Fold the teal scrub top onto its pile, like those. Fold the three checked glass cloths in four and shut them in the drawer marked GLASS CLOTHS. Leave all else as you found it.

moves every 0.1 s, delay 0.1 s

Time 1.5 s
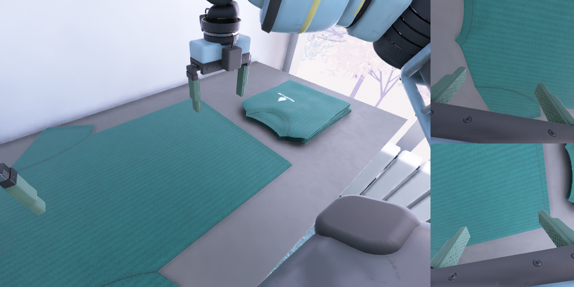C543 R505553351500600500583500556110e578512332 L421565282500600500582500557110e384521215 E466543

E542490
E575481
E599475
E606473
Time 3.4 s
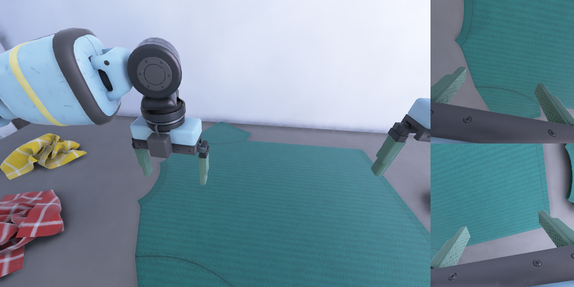C537 R599555299500600500594500467110e627514229 L493567325500600500595500468110e418523315 E519537

E606513
E574509
hold
hold
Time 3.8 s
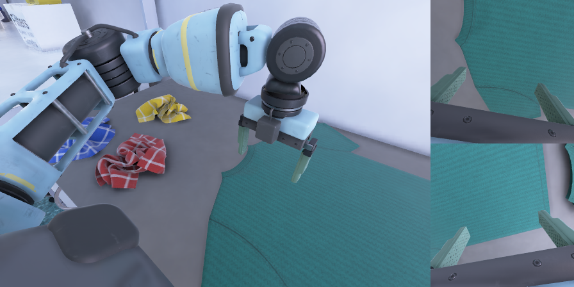C540 R618554253500600500572500430110e615513177 L534566321500600500572500431110e461522343 E544540

hold
hold
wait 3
E494501
E476503
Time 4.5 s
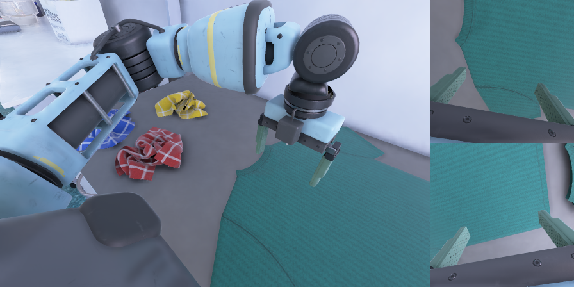C540 R619554249500600500569500428110e613513174 L537566320500600500570500429110e464522345 E546540

E448505
E417508
E388511
E365513
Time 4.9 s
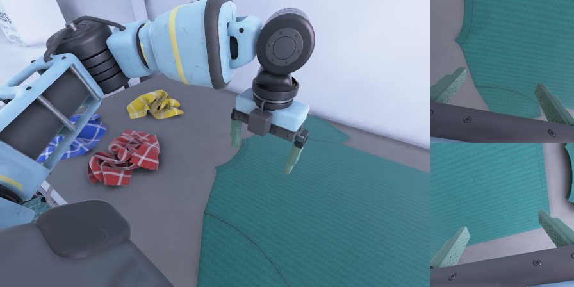C541 R611554277500600500584500446110e623512202 L515566326500600500585500447110e439522333 E532541

E348515
E341515
E342515
E352514
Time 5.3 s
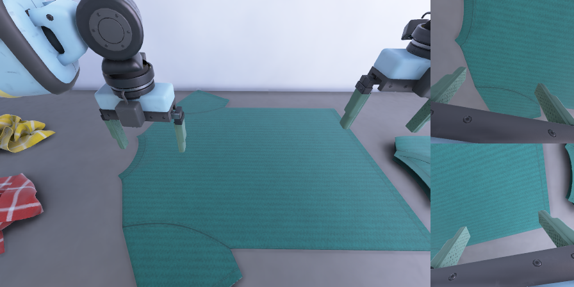C544 R570553329500600500600500500110e621511273 L462565319500600500600500501110e395521284 E499545

E371512
E396510
E427507
hold
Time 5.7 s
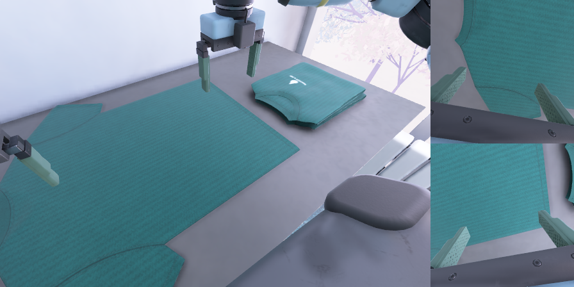C548 R499552352500600500580500560110e573510337 L419564279500600500579500561110e386520211 E463548

hold
hold
hold
hold
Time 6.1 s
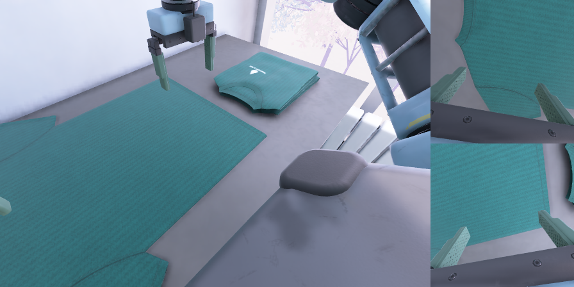C548 R488552352500600500574500567110e563510344 L415564271500600500573500568110e388520200 E457549

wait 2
E496500
E476500
E445500
E414500
E395500
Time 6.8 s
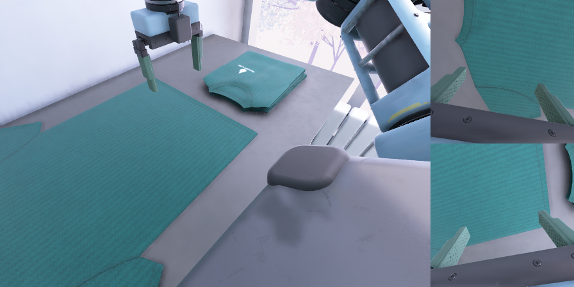C548 R472552349500600500564500577110e548510351 L411564259500600500563500577110e394520185 E449549

E396500
E418500
E451500
hold
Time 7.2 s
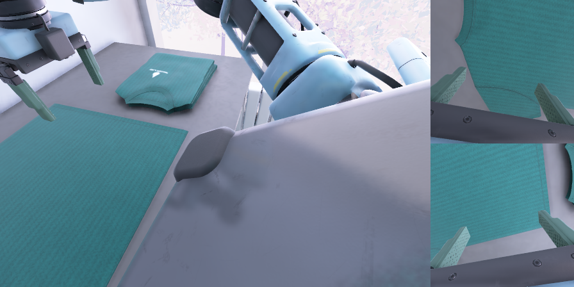C548 R428552327500600500528500596110e497510359 L408564220500600500526500596110e423520145 E425549

hold
hold
hold
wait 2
E503501
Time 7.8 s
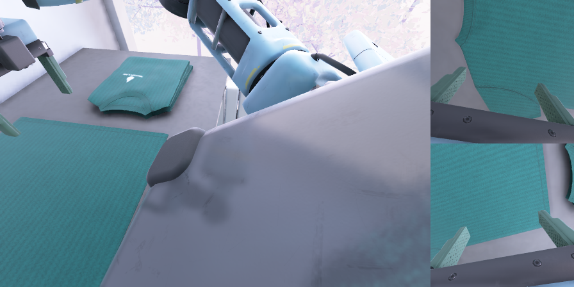C548 R424552323500600500523500597110e491510359 L409564216500600500522500598110e428520142 E423549

E520504
E548511
E582518
E612524
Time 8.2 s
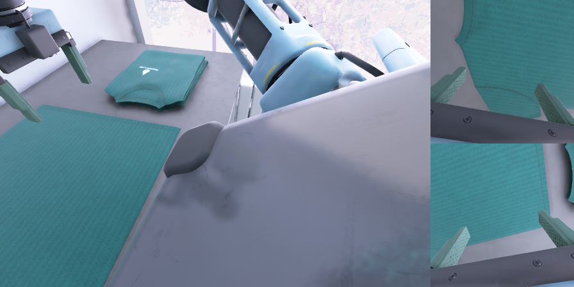C551 R440551336500600500539500592110e512510360 L407563232500600500538500593110e413519156 E432551

E633529
E643531
E641531
E627528
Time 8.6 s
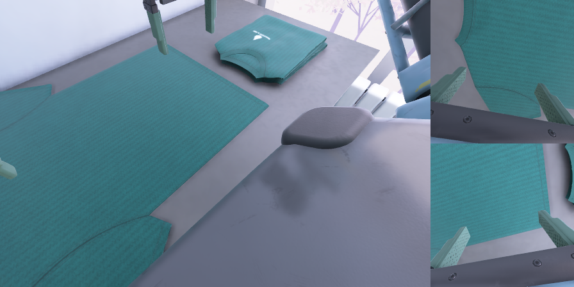C558 R507549355500600500584500554110e580508335 L422561288500600500583500555110e384517222 E467558

E603522
E569515
hold
hold
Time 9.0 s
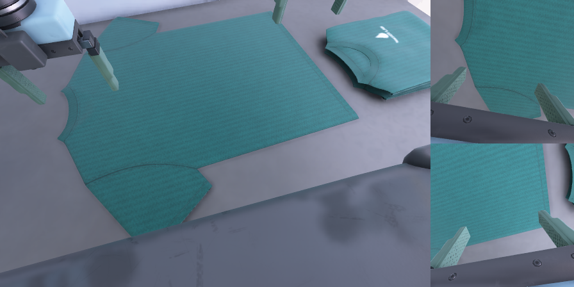C563 R549548347500600500598500521110e610507302 L446560315500600500598500522110e387516266 E488563

hold
hold
hold
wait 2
R506502496500493500495 L503500493500506500495
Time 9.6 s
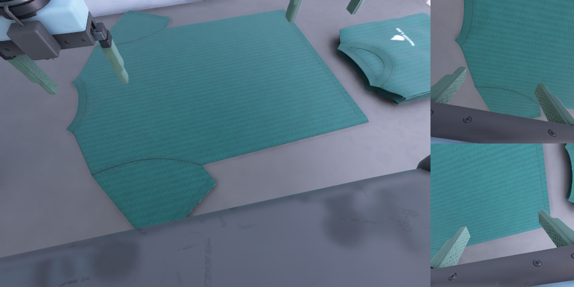C563 R551548346500600500598500519110e611507300 L447560316500600500598500520110e387516268 E488563

R513504492500486500490 L506501486500513500490
R516505490500484500500 L508502483500515500500
R515505490500484500495 L509502483500515500495
R514507490500484500500 L509503483500515500500
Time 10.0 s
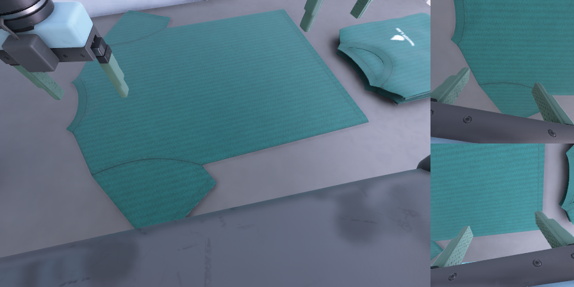C563 R557550342500600500591500541095e617510297 L450561309500600500600500499095e386517268 E488563

R514508491500483500495 L508504483500515500495
R514509491500483500500 L509505483500515500500
R514509491500484500495 L509505483500515500495
R514510491499484500500e512505490 L509506483499515500500
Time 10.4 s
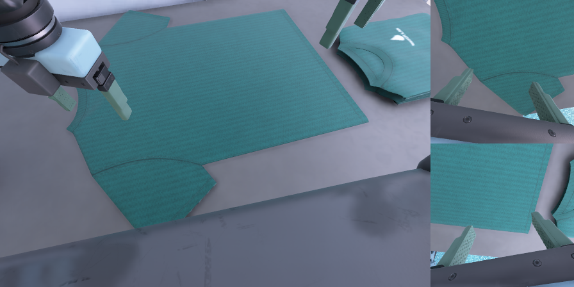C563 R562554339500600500580500560085e622513294 L453563302500600500598500479085e385518267 E488563

R513511491499484500495 L510506482499514500495e501500501
R513511492500484500500 L510507482500514500500e501499501
R514512492500484500495 L510507483500515500495
R513513491500484500500 L510508483500515500500
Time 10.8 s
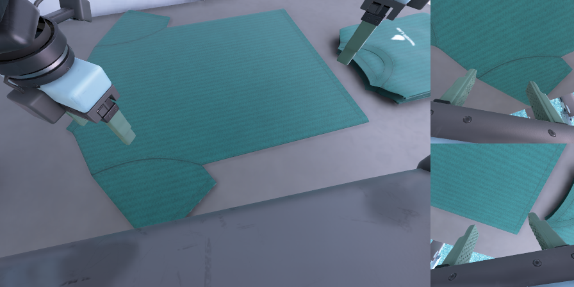C563 R569559334499600500560500580075e629517288 L458566294500600500589500455075e386519268 E488563

R512514491500484500495 L511509483500515500495
R512513492500484500500 L511509482500515500500
R512513492500484500495 L510509482500515500495
R512514492500484500500 L510509482500515500500
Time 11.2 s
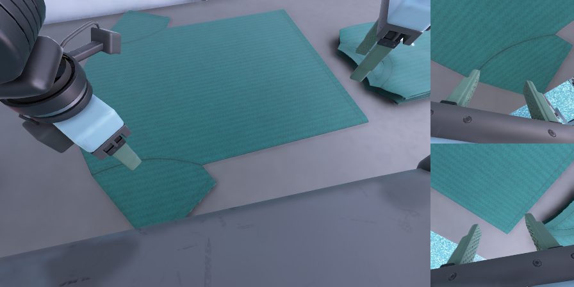C563 R575565330499600500539500592065e634521283 L463570286500600501577501436065e388521270 E488563

R512514493500484499495 L511509482499515500495
R512515492500484499500 L511510482499514500500
R512515492500484500495 L511510482500514499495
R512516492500484500500 L512511482500516499500
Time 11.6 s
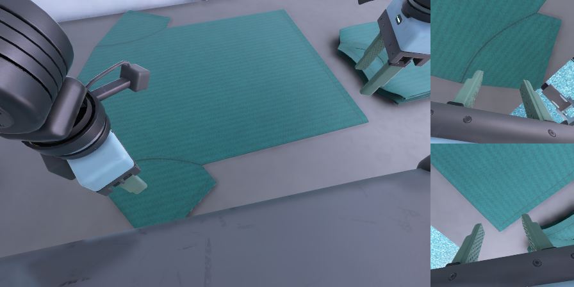C563 R580572327500600500515500599055e638525278 L467575278500600500560500420055e391524273 E488563

R511517493500484500494 L512513482500516500494e510503509
R511519493500484500500 L512516482500516500500
R511522493500484500495 L513517482500516500495
R510523493500483500500 L513518481500516500500
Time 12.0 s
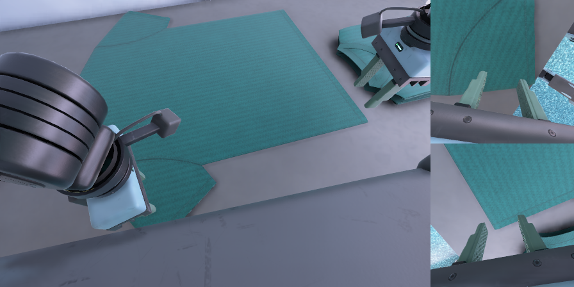C563 R584579324500600500493500600044e640528274 L472581271500600500542500409044e394526277 E488563

R509521494500485500500 L512518482500515500500
R506513496500491500500 L507511489500509500500
L503503496
L500500500
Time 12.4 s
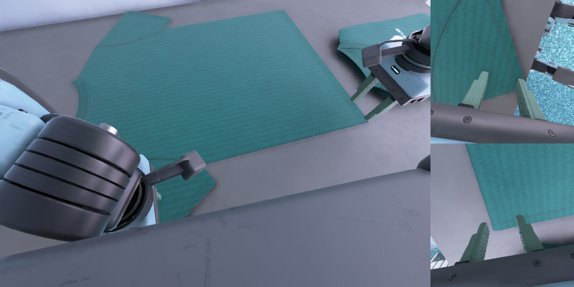C563 R587587322500600500475500597044e643531269 L476587265500600501525501403044e401530281 E488563

L500500501499500500500
hold
L500500500
R500501500 L499501500
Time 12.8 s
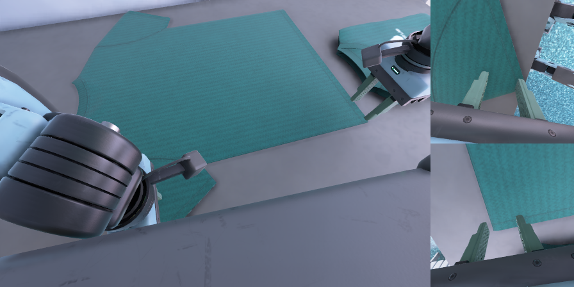C563 R587587322500600500475500597044e643531269 L476587265500600500525500403044e401530281 E488563

R501506502 L499506501500500502500
R503512505 L499512502499500504500
R503515507 L499515502499500505500
R503514506 L498514502499500505500
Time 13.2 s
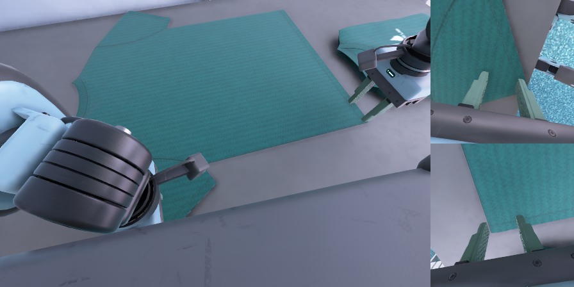C563 R588591324500600500475500597044e642532270 L476591266495600499525500403044e403533283 E488563

R501509503 L499508502
hold
hold
hold
L500501500
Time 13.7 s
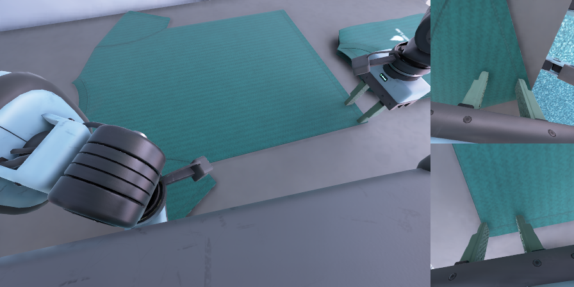C563 R589593325500600500475500597044e642532271 L476593266493600498525500403044e404534283 E488563

R500501500 L500502500
R500503500 L499502499
R500504500 L499502500
R500503500 L500503500
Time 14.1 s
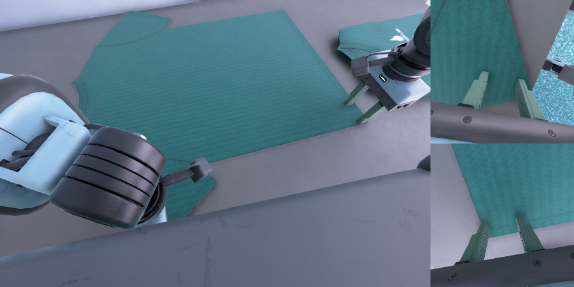C563 R589594325500600500475500597044e642532271 L475594266493600498525500403044e404534283 E488563

R500503500 L500503500
L500502500
R500502500
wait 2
R500502500499500500494 L500502501500500500494
R500503501
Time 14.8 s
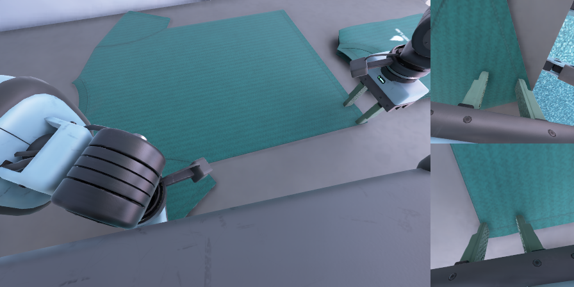C563 R589595325500600500475500597044e642532271 L475594266493600498525500403044e404535283 E488563

R500503502500500500490 L499502502500500500490
R500503502 L499503503
R500503502499500500495 L499502503500500501496
R499503503 L499502503
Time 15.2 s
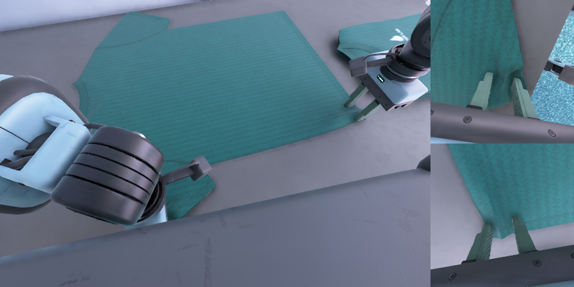C563 R588595326500600501475499597027e642532272 L475594267493600498525500403027e404535283 E488563

R499503503499500500494 L499503503500500500495
L499503504
R500503502500500500495 L499502503500500500494
R500503503 L499502503
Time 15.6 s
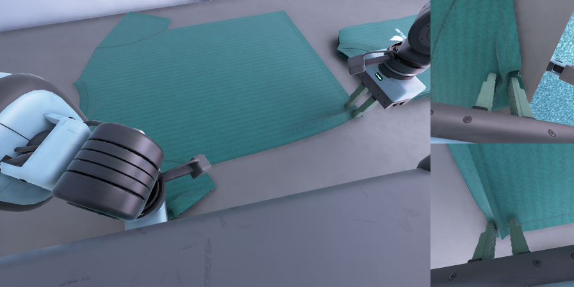C563 R588595327500600500475500597016e641532273 L475594268493600498525500403017e403535283 E488563

R500503502500500500494 L499502503500500501494
R499503502 L499503504
R499503502499500500497 L499503503500500500497
R500503503 L499502503
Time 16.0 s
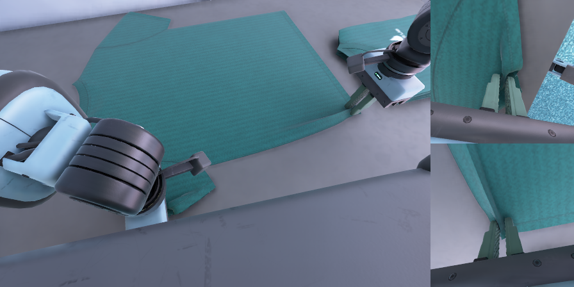C563 R588595328500600501475499597007e641532273 L475594269493600498525500403006e403535283 E488563

R500503503 L499502503500500500495
R500503503 L499503503
L499503503
R500503501 L499502502
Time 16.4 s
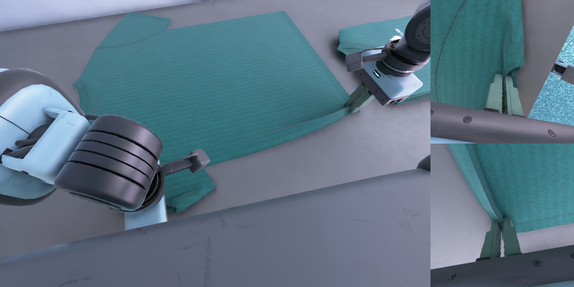C563 R588595329500600500475500597007e641532274 L475594270493600498525500403003e402535282 E488563

hold
hold
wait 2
R500497501499500500500 L499490502500500501500
R500492502497500499500 L499477504499500501500
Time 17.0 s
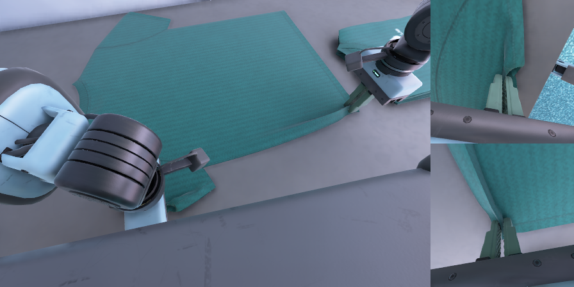C563 R588595329500600500475500597007e641532274 L474594270493600498525500403003e402535282 E488563

R500489503496500499495 L499470506
R500489503496500499500 L498470507498500500500
R500490503496500499500 L497472509
R499490504496500499500 L496473512498500500500
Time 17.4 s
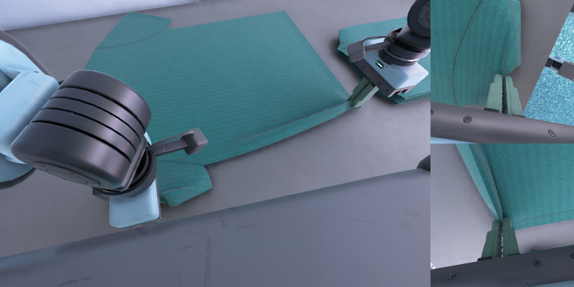C563 R588590330501600495475505597004e639531277 L474583272493600496525498403003e401528281 E488563

R499490505496500499500 L496474514
R499491505496500499500 L496475515498500500500
R499492506496500499500 L496476517
R499492506497500499500 L495478520499500500500
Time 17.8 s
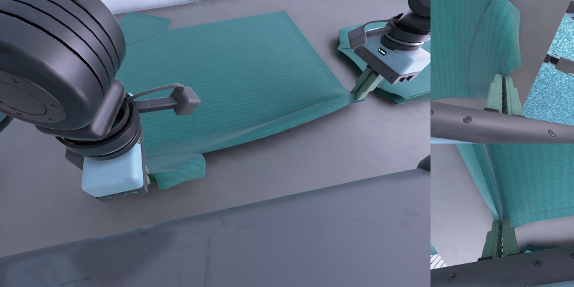C563 R587586332503599488475513596004e636529282 L472569279493600493525495403003e399521279 E488563

R499493506497500499500 L494480522498500500500
R498493507496500499500 L494481523
R498494508496500498500e495498507 L493483524499500500500e499488497
R498495508496500498500e490496512 L493485525499500500500e500481495
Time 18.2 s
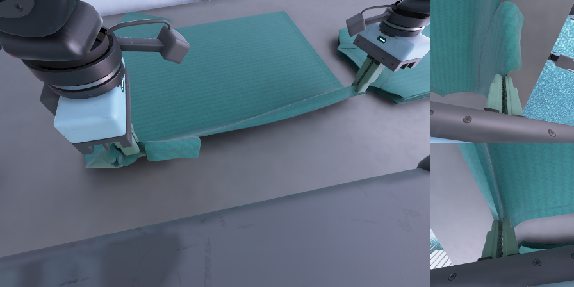C563 R586582335504598482476518595004e632528286 L469561289493599491525493403003e399517278 E488563

R498496508496500499500 L493487526498500500500e501486497
R499495509496500499500 L493489527e503493500
R499496509496500499500 L492492527499500499500e503488498
R498498509496500499500 L492494528499500499500e503488498
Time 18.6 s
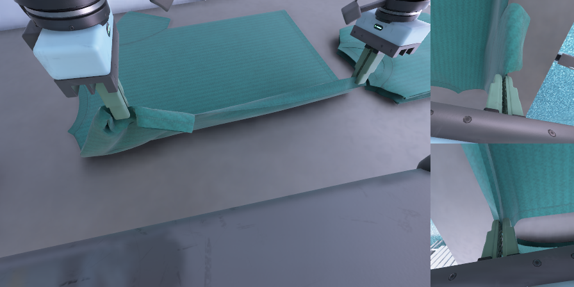C563 R586580338506597476476524594004e628526291 L466555300494599488525490404003e400511277 E488563

R498499508496500498500 L492496529499500500500e508494503
R497499509496499499500 L493498529499500500500
R498500509496499499500 L492500529499500500500
R498501509496500499500 L492503529498500500500
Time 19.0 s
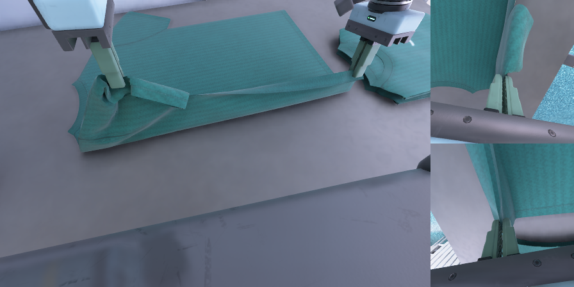C563 R585579342507596471476530592004e624526295 L463553311495599486525488404003e402510278 E488563

R498501509497500499500 L493505528e510502506
R498502508496500499500 L493507528499500500500e512496505
R498503508496500498500 L493508527499500500500e513498506
R498504508497500498500 L493510525499500500500e512504507
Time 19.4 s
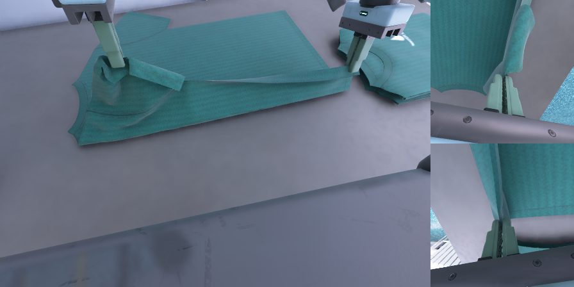C563 R584580346509593465476536590004e618526300 L460555325495598483525485404003e408510282 E488563

R499502505498500499500 L496508515e507505505
L499503505e502501501
hold
L500499499
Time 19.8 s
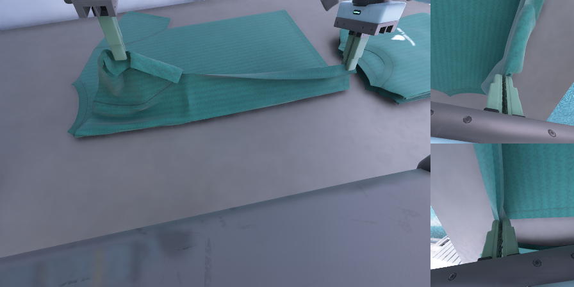C563 R584580348510592463477539589004e616527302 L458557331495598483525484404003e410511283 E488563

hold
hold
hold
hold
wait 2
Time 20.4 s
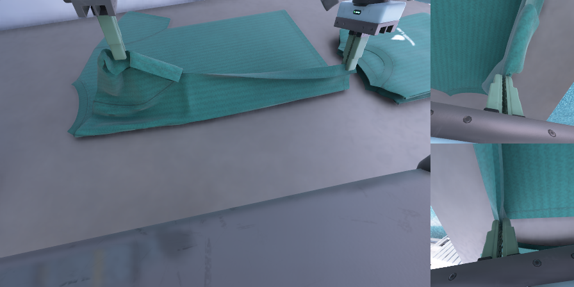C563 R584580348510592463477539589004e616527302 L458557330495598483525484404003e410511283 E488563

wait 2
R499501503498500500500 L497507511498501499500
R498503506496500499500 L495514521
R497506508495500499500 L494520524498500499500
R498506507495500499500 L494521522498500499500
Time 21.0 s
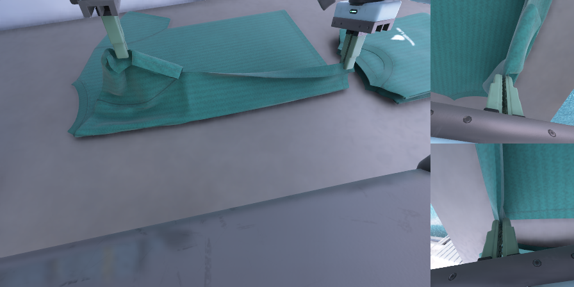C563 R583582350510590458477543587004e612527304 L457563338497598480524481405003e415515285 E488563

R499507505496500499500e486501509 L495522520498500499500
R499508505496500498500e485498508 L495524518499500500500
R499508505496500498500e485500508 L495526516499500500500
R498509504496500499500e487503506 L496528513498500500500
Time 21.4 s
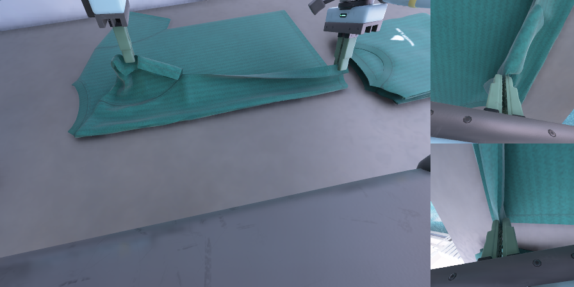C563 R582585352512587453478548585004e607528308 L455572345498597478524479405003e420520288 E488563

R499509503496500499500e487506507 L497528510498500500500
R500509502496500499500e488506506 L499529508
R500510501496500499500 L499530505499500500500
R500509501496500499500 L499528503498500500500
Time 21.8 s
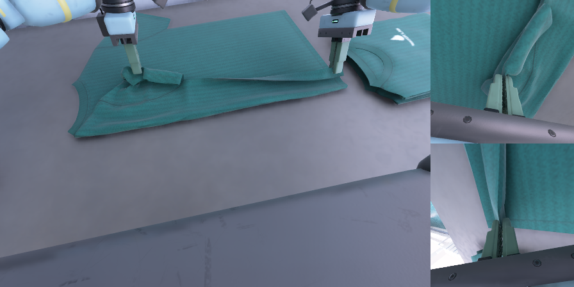C563 R582589353513584448479554582004e601530310 L454585349498597475524476406003e426528291 E488563

R500506500 L499517502
L500506501
hold
hold
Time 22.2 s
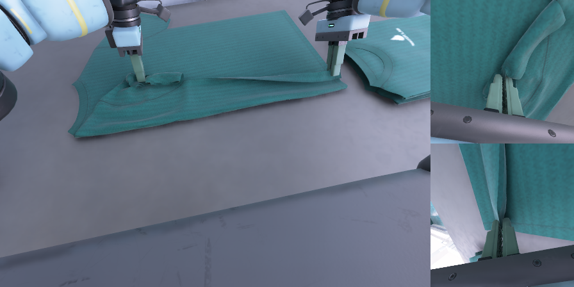C563 R582591353513583446479556580004e598532312 L453591350498596474524475406003e430533292 E488563

hold
hold
L503491491502500500500
L505483481503500500500
L505479477503500500500e467480490
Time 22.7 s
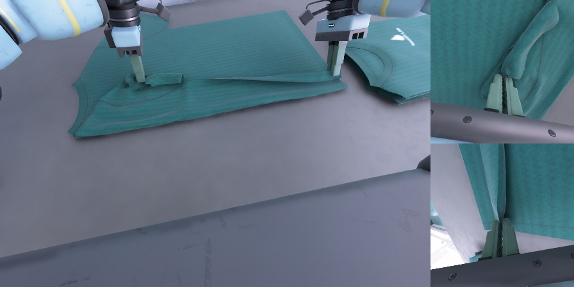C563 R582591353513583446479556580004e599532312 L454587346498597477524478406003e422530290 E488563

L506479477503500500500
L507479478503500501500
L507479478503500501500
L506479478503500500500
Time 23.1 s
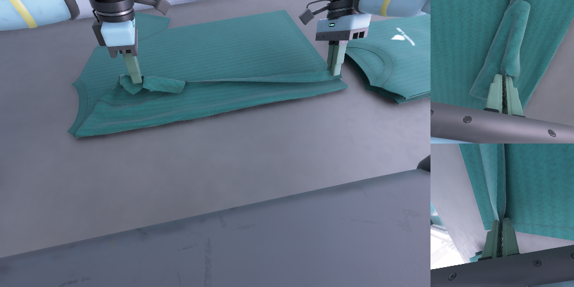C563 R582590353513583446479556580004e599532312 L457579337496598481524483405003e414524287 E488563

L506479478503500500500
L506479478504500501500
L506477479505500501500e487482489
L505477479505500501500
